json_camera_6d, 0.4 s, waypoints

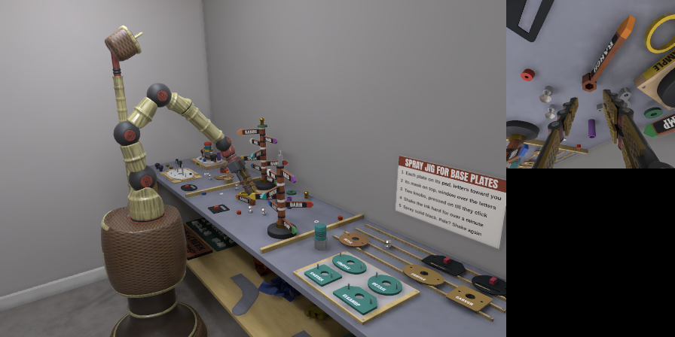R -15 110 2012, 50 86 9, 33 -29 90, 46. Base. Camera 761, -5 -96 -28
{"arm": {"position": [-0.015, 0.110, 2.012], "rotation": [-0.800, 0.417, 0.431, 0.335, -0.286, 0.898], "gripper": 0.046}, "base": [0.000, 0.000, 0.000]}

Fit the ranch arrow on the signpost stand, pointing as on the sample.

{"arm": {"position": [-0.001, 0.157, 2.020], "rotation": [-0.803, 0.419, 0.424, 0.327, -0.286, 0.901], "gripper": 0.046}, "base": [0.000, 0.000, 0.000]}
